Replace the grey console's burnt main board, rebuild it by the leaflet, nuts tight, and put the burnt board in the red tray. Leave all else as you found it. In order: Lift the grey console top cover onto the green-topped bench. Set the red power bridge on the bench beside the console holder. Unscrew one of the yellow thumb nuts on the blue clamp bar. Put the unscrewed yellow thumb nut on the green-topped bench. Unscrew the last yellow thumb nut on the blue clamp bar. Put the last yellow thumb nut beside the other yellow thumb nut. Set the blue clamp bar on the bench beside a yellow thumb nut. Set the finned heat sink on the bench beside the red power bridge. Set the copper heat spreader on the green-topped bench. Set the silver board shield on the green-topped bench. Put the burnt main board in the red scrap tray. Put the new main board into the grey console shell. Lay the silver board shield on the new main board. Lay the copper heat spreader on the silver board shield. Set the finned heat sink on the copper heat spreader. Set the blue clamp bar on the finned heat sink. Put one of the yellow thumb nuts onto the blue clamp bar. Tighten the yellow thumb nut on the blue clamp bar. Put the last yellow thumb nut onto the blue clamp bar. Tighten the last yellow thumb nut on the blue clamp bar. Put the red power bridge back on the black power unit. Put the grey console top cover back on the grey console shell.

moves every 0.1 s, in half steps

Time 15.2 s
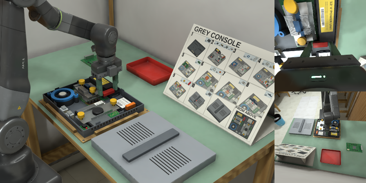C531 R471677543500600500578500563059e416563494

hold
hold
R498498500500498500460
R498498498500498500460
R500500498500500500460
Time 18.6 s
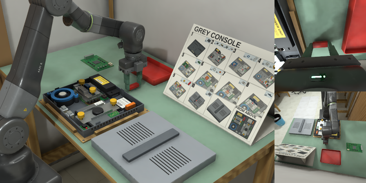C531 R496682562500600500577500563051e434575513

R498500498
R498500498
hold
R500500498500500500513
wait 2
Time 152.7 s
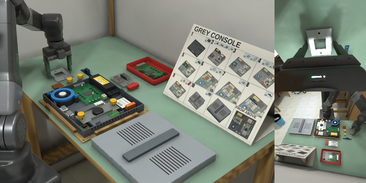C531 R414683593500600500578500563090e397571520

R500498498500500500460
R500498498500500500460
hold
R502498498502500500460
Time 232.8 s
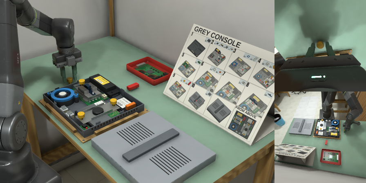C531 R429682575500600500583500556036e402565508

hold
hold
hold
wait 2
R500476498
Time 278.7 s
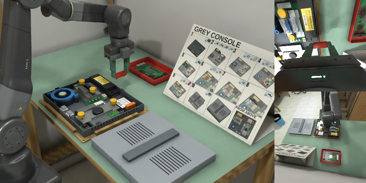C531 R481663551500600501578500563051e418564496

R440512452
R456526464
R477538481
R491546493
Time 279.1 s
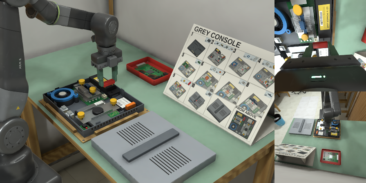C531 R472668543500600500578500563051e413561491

R498538498
R498522498
R498508498
R500502498
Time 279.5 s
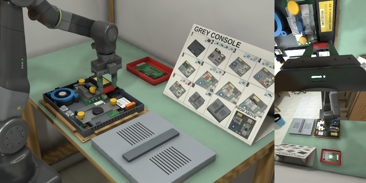C531 R471674543500600500578500563051e415562493

hold
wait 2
R500500500
hold
R498502500
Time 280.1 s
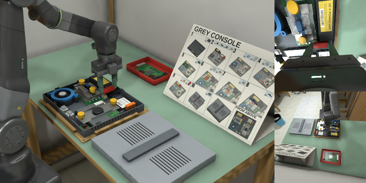C531 R472675543500600500578500563051e415562493

R498506500
R500508500
R500508500
R500508498
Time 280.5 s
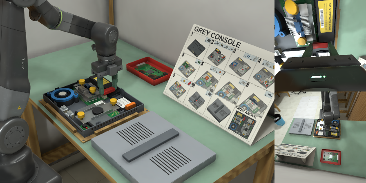C531 R472676543500600500578500563051e416563494

R498510498
R500512498
hold
R500500500
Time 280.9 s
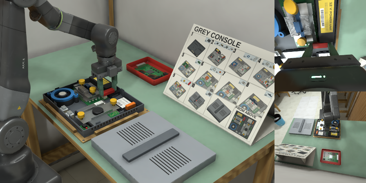C531 R471677543499600500578500563051e416563495

hold
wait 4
R500506500500500498500
R500510500
R500516500
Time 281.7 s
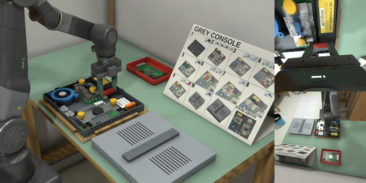C531 R471677543500600500578500563051e416563495

R500520500
hold
hold
R500510500
R500502500
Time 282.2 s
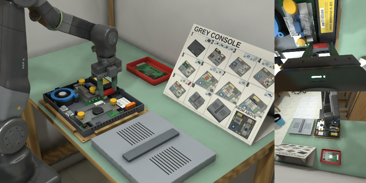C531 R471678543500600500578500562051e416563495

hold
R500500500
hold
hold
R500500500500498498510
R500500500500498498509
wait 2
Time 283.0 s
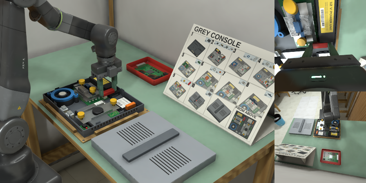C531 R471678543500600500578500562051e416563495

hold
R500500500
R500488498500500500500
R500468498
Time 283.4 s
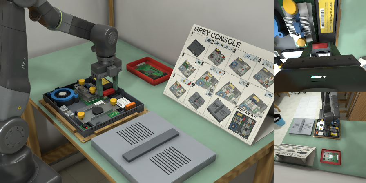C531 R471677543500600500578500563060e416563494

R500450498
R499444496500502500500
R504450487500508500500
R512468472500516500500
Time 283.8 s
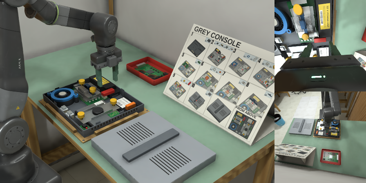C531 R472666542500600500579500561060e412561489

R520484457500524500500
R528492445500530500500
R531494439500534500500
R531496435500534500500
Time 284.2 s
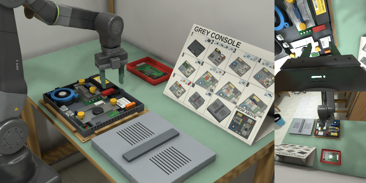C531 R478663531500600501591499542060e411560484

R529498435500534500500
R529496437498536500500
R531496437498536500500
R531496437500536498500
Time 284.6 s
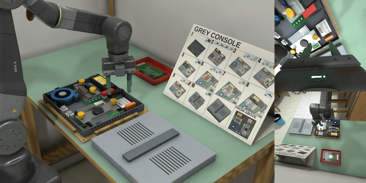C531 R485663517500600500599500516060e412559480

R531496437500536498500
R529496437500534500500
R531496439498534500500
R531496439498536500500
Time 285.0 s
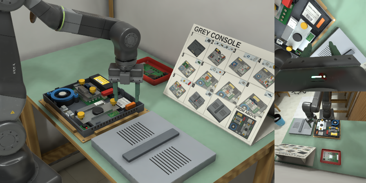C531 R492662503500600500599500488060e414559477

R531496437500536500500
R529496437500534498500
R529496437498534498500
R531496437498536500500
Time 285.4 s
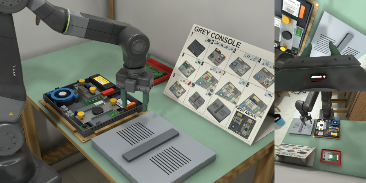C531 R499661489501600500592500462060e417560475

R531496437500536500500
R529496439500534500500
R529494439500534500500
R528496441500534498500
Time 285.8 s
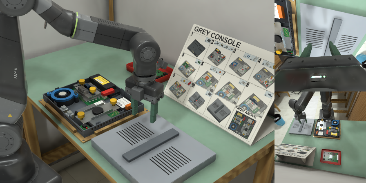C531 R506660475500600501579501438060e423561473

R525496448498530498500
R520496457498524500500
R515498467500518500500
R509498478500512500500
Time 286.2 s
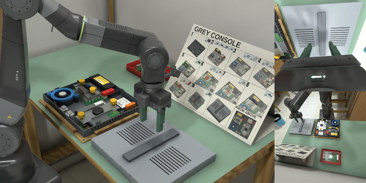C531 R511660465500600501565500424060e427562471

R504498489500506500500
hold
hold
hold
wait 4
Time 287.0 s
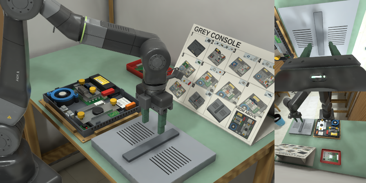C531 R512660463500600501563500422060e428562470

R496498503
hold
hold
hold
R498516500
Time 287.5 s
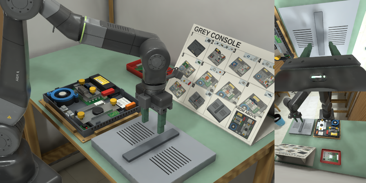C531 R511660463500600501563500422060e428562470

R498534500
R496548501
R496556501
R498550500
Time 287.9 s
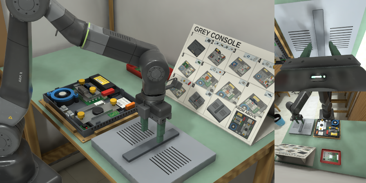C531 R511670463500600501563500422060e432564471

R498542500
R498528500
R498518500
hold
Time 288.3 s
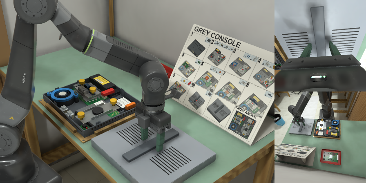C531 R511677463500600501563500422060e436565471

hold
R498498502498500498460
R498498502498500498460
R498498500500500500460
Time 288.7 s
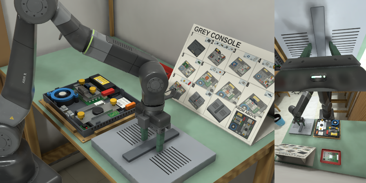C531 R511677464501600500563499422060e436565472

hold
hold
R498500500500500500460
R498500500500500500490
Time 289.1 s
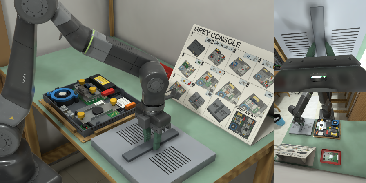C531 R511677463500600500563500422033e436565472

R498500500500500500490
R498500500500500500490
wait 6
R498478500
R498454500
R498432502
R495420505
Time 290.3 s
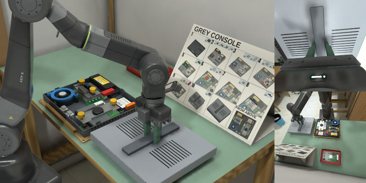C531 R511669464500600500563500422033e431563471

R488428514
R476448528
R459472549
R445488565
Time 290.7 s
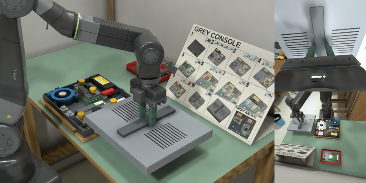C531 R506658470500600500563500422033e421560472

R439496576
R437498578
R435498578
R435498578
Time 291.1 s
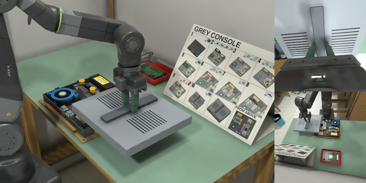C531 R492658487501600499563499422033e410558473

R437498578
R437498578
R435498578
R435498578
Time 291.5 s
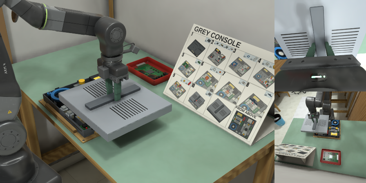C531 R478658504501600499563499422033e402558471

R437498578
R439498578
R441498576
R446502569
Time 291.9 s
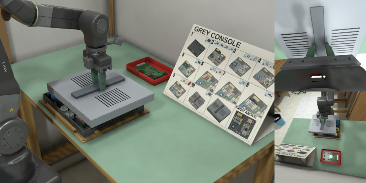C531 R464658521501600499563499422033e399557471

R457512553
R471524537
R487524518
R497518505
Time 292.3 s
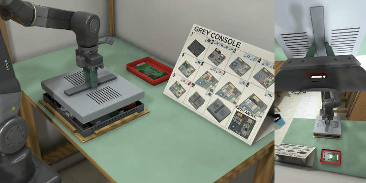C531 R458662530500600500563499422033e400558474

R500508500
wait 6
R500498498
hold
hold
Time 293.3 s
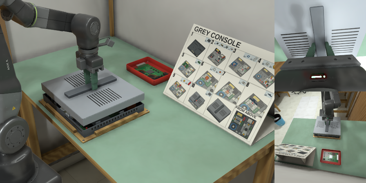C531 R458664530500600500563500422033e401558474

hold
R500498500
R500500500
R500502500
R500506498
R500508498
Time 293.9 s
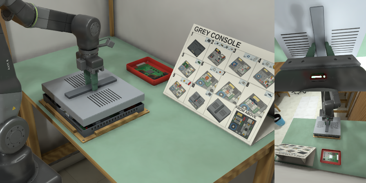C531 R458665530500600500563500422033e401558475

R500508500
R500508500
R500508498
R500508498
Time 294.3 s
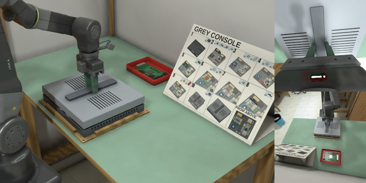C531 R458667530500600500563500422033e402558476

R500508500
R500506500
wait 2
R502508500
R502514500
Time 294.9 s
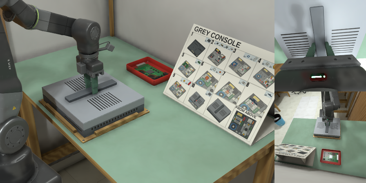C531 R458668530500600500563500422033e402558477

R502518500
R502524500
R502524500
R502522500
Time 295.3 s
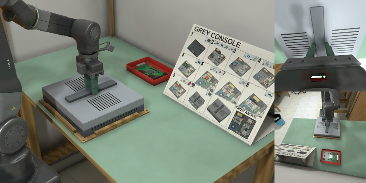C531 R458668530500600500563500422033e403558477

R502512500
R502502500
R502500500
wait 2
R500498500
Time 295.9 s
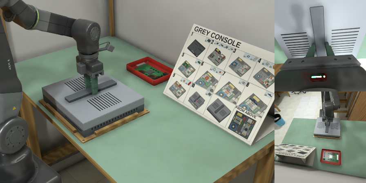C531 R458668530500600500563500422033e402558477

hold
hold
hold
R500500500500500500519
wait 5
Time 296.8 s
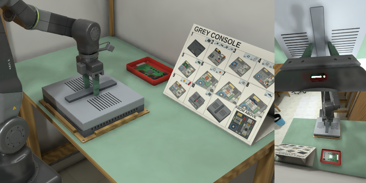C531 R458668530500600500563500422052e402558477

R500492498
R502474498
R502450500
R500428500
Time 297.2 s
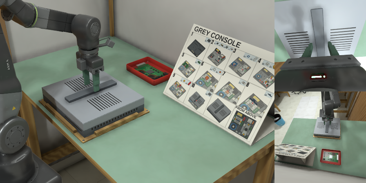C531 R458662530500600500563500422052e400558474

R496416499500500500527
R491416493
R479426483
R458448466
